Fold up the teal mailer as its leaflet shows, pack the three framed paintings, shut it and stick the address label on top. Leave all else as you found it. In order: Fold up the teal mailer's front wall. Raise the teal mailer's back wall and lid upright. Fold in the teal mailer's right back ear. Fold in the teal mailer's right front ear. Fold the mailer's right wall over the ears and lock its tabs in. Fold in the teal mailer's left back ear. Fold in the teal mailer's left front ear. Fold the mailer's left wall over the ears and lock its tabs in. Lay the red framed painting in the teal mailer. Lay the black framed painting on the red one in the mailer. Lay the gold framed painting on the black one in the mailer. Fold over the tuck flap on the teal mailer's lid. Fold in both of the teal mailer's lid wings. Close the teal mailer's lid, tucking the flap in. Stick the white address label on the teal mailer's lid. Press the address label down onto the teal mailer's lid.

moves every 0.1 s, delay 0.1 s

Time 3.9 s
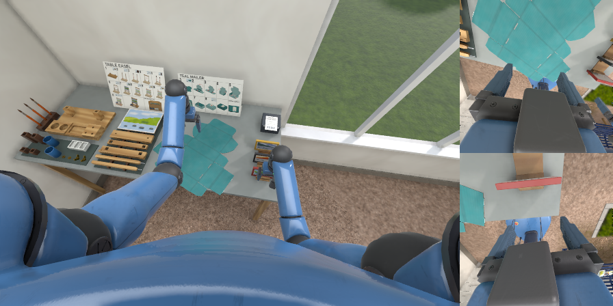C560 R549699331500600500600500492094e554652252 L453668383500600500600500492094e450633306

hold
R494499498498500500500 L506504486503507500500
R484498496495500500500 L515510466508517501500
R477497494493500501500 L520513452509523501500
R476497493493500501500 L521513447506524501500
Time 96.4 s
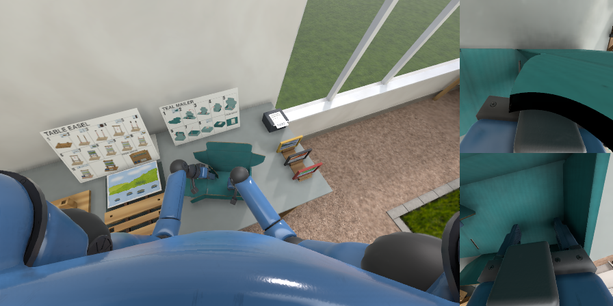C559 R511720326501599510600500492069e550652252 L482716342555581517583448480000e447652254

L515500513
hold
hold
hold
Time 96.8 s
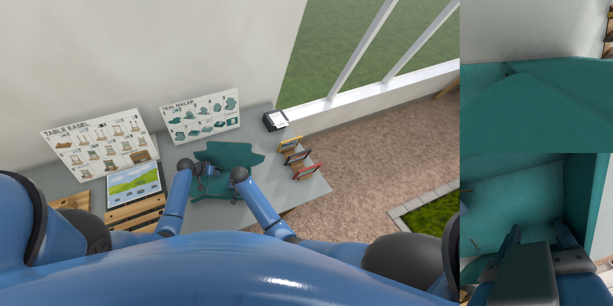C559 R511720326501599510600500492069e550652252 L487715346556580520583448478000e448652256

hold
hold
L499502503
hold
hold
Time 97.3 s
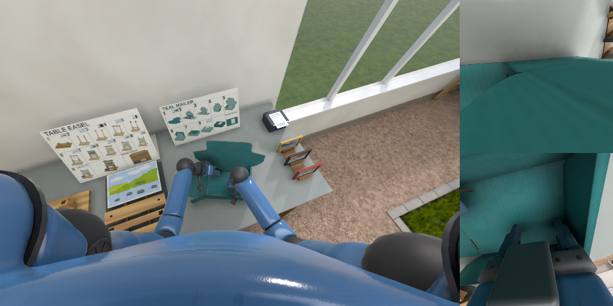C559 R511720326501599510600500492069e550652252 L487716346556580520582448478000e448652256

hold
L483497489493499503500
L466491476487499507500
L463481478486498512500
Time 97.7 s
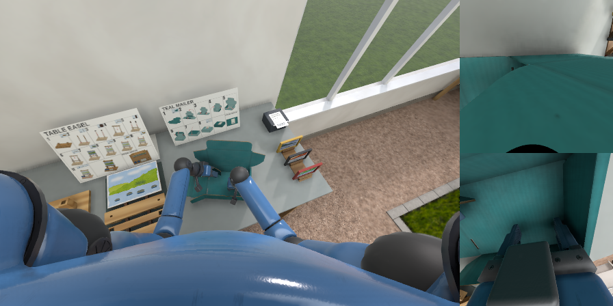C560 R511720326501599510600500492069e550652251 L481714342553583515584449482000e448652256

L467472484487498516500
L472470481488499518500
L476473472490499519500
L480478459492499519500
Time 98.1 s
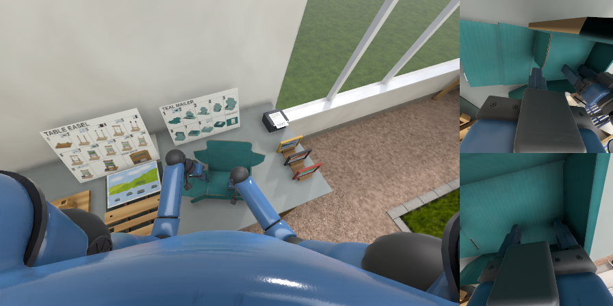C560 R511720326501599510600500492069e550652251 L467701331528596500596472492000e447652252

L484483448494500517500
L489491443496501513500
L493499442498501509500
L496506450499500506500
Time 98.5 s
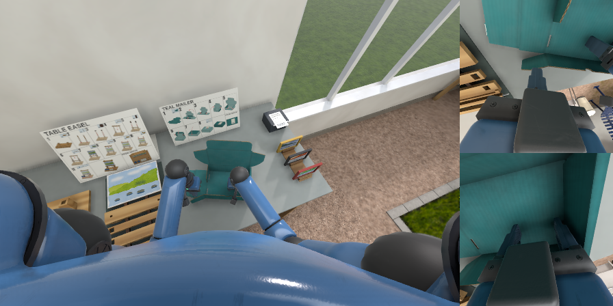C559 R511720326501599510600500492069e550652252 L461696310509599495599490493000e446651238

L497513461498500504500
L498526475497500503500
L500536488497500502500
L502537499497500501500
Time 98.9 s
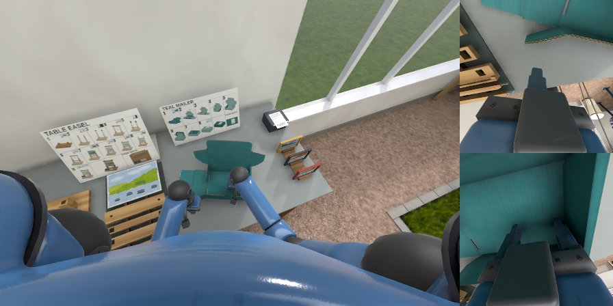C559 R511720326501599510600500492069e550652252 L460705294503600493600497493000e441647222

L505532507497500500500
L507522515
L506512522499500499500
L495505527500500498500
